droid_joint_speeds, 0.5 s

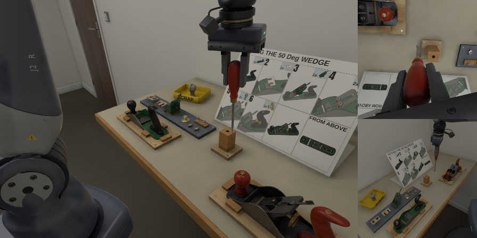R joints 39 21 77 0 79 -30, 406 -275 269, 4 -2 -100, 14 99 -2, 28. Torso joints 524. Base. Camera -90 -360 464, 77 37 -51, 40 -92 -7

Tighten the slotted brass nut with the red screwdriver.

[0.09, -0.08, 0.10, 0.00, -0.05, -0.80, 0.99, 0.000, 0.000, 0.000, 0.000]
